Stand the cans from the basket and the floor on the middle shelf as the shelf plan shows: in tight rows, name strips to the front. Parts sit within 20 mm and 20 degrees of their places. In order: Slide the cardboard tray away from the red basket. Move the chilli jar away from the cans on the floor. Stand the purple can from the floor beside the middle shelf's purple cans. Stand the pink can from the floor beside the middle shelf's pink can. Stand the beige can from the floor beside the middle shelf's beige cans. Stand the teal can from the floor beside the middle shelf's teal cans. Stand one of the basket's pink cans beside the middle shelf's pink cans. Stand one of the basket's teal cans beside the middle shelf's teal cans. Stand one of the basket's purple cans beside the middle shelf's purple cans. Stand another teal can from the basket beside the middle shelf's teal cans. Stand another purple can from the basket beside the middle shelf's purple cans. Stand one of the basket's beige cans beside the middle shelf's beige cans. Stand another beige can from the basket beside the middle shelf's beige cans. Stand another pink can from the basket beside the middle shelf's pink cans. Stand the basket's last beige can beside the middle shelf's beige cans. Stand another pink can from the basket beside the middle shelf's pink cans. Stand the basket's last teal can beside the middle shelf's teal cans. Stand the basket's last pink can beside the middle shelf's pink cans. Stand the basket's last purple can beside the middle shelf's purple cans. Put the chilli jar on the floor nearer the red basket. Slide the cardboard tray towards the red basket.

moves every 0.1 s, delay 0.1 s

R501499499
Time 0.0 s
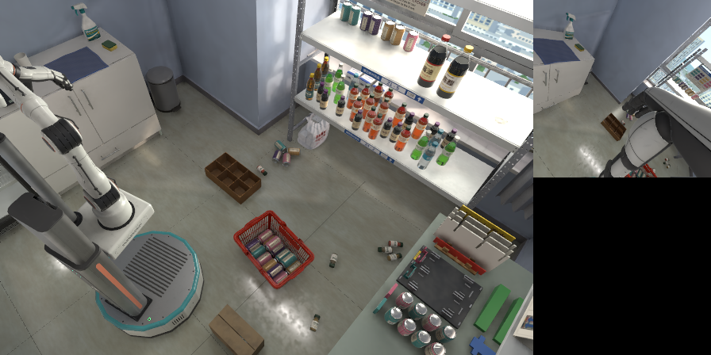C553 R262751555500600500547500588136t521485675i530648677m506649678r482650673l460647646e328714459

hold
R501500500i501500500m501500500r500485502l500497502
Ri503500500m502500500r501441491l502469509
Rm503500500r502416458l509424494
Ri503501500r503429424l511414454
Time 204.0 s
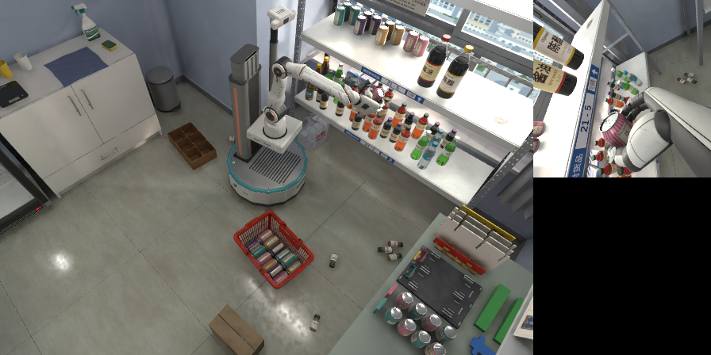C553 R661820642542528586569552450058t522526676i533605678m508606678r486561580l469560573e527795667

R499469503497497491500
R499469504498497491500
R499470504497497491500
R499470504497497491500
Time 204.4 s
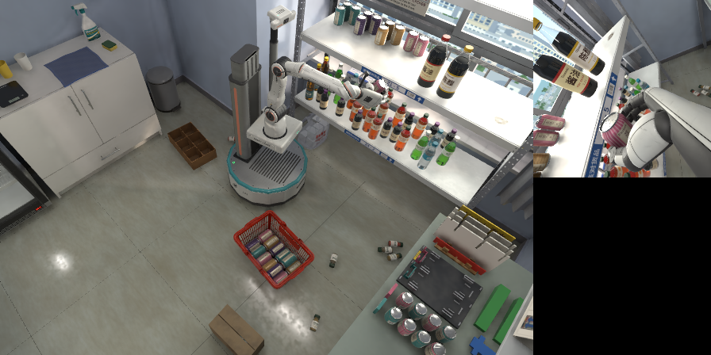C553 R661807644541527587578539451058t522526676i533605678m508606678r486561580l469560573e526795668

R498471504497497491500
R498472505497497491500
R497472505497497491500t503531494
R497473506498498492500
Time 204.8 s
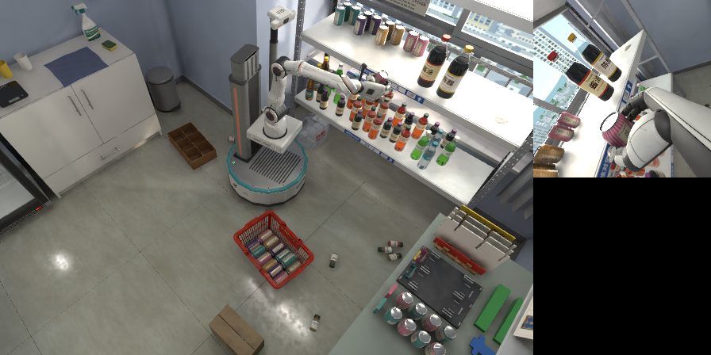C553 R661795646540527588585526453058t522526676i533605678m508606678r486561580l469560573e526795668

R498473506498498492500
R498475507497498492500
R498477507497498493500
R498477508498498493500
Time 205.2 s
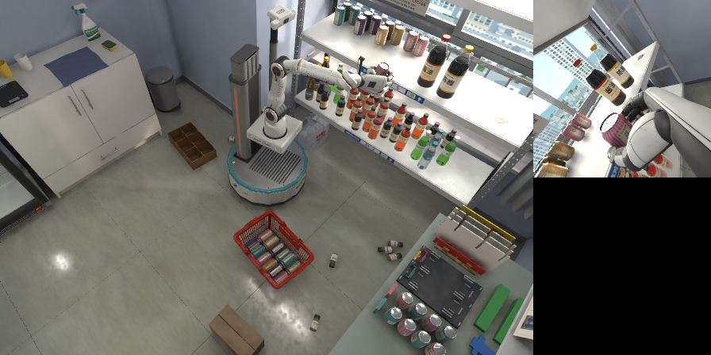C553 R661785649540526588588514455059t522526677i533605678m508606677r486561580l469560573e526795668

R499479508498498493500
R501482509498498494500
R502485509498498495500
R503487509498499496500
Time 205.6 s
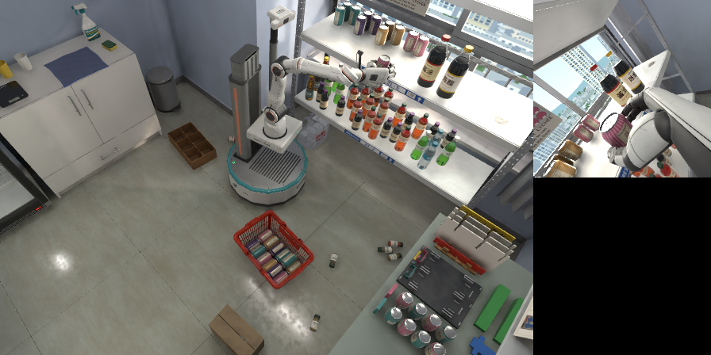C553 R661777653539526588591504458059t522526677i533605678m508606677r486561580l469560573e526795668

R504489509499499497500
R506492510500499498500
R509496512500500498500
R517498519
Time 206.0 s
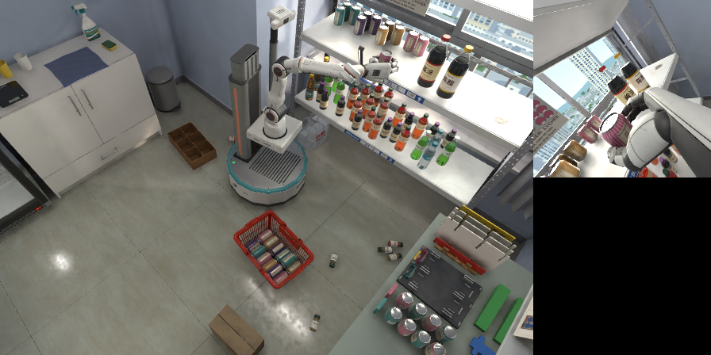C553 R665774658539526588591500459059t522526677i533605678m508606677r486561580l469560573e527795668

R525500528t503532493i499484497m500484496
R529501531
R530501531
R529503530500501500500
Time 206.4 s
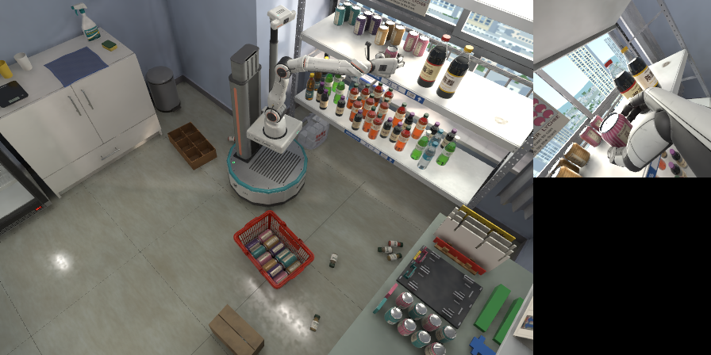C553 R677775671539526588592500460058t522525677i534604678m509606678r486561580l469560573e533796667

R529504530
R529506531
R528507530
R528507530
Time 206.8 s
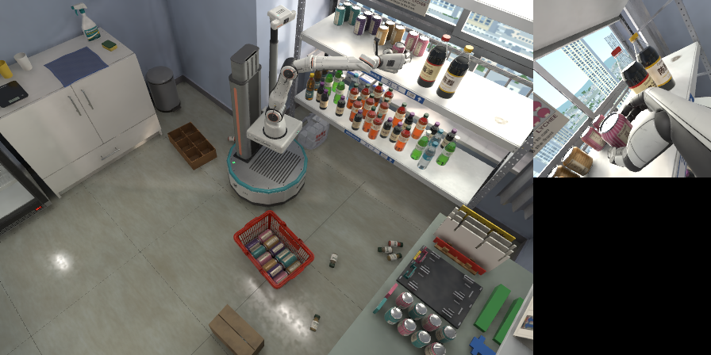C553 R691778684539527588592501460058t521525677i534604678m509606678r486561580l469560573e541797667

R526507528
R520506521
R513503515
R505500507
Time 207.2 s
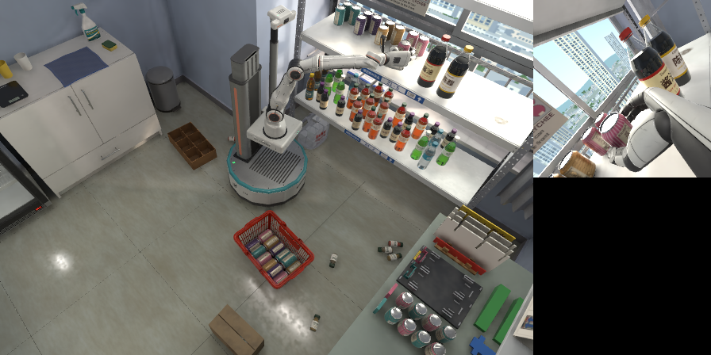C553 R701781694539526588591501460058t521525677i534604678m509606678r486561580l469560573e548799668

hold
hold
hold
hold
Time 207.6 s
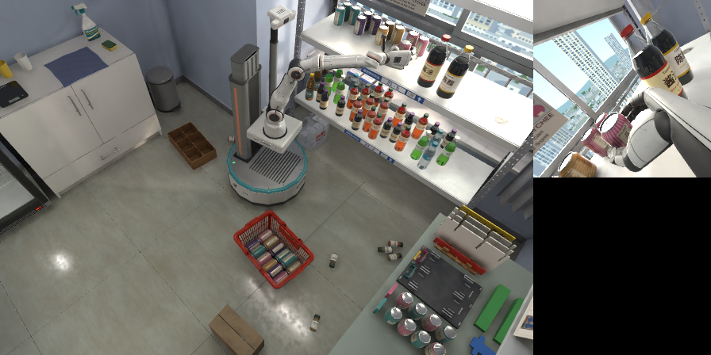C553 R701782695540526588591500459058t521525677i534604678m509606678r486561580l469560573e548799668

hold
hold
R497499499
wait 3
R506500505500500499500
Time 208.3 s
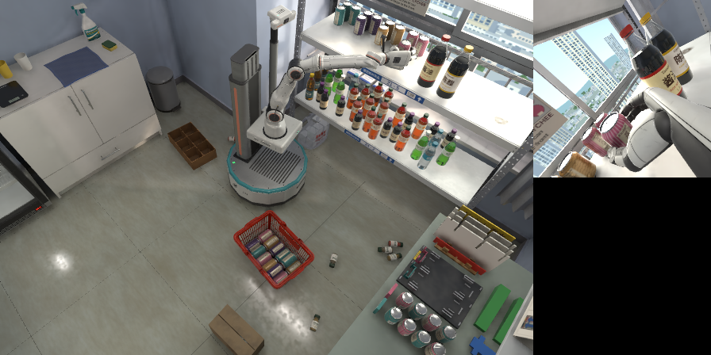C553 R701782694540526588591500459058t521525677i534604678m509606678r486561580l469560573e547799668

R514502510499500498500
R522505513499500497500
R525505515499500497500
R526505515499500497500
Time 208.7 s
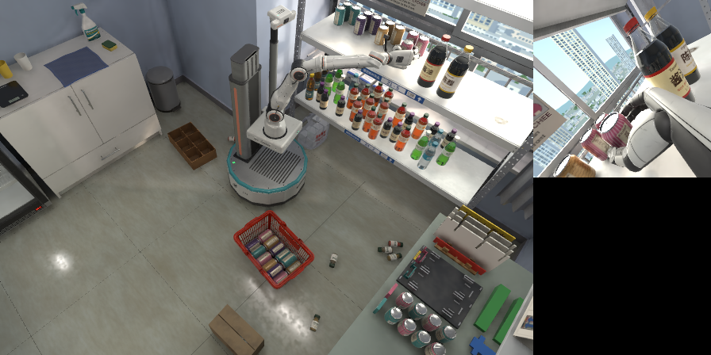C553 R709784699540527588591497459058t521525677i534604678m509606678r486561580l469560573e556802668

R525504516499500497500
R523504514500501497500
R520504512500501497500
R515504509500501497500
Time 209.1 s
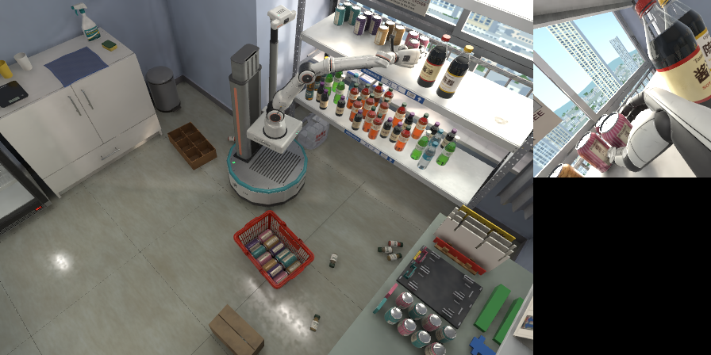C553 R720787706540527587591493460058t521525677i534604678m509606678r486561580l469560573e566808669

R510504506
R506504505
R503504504
R500504502500500499500
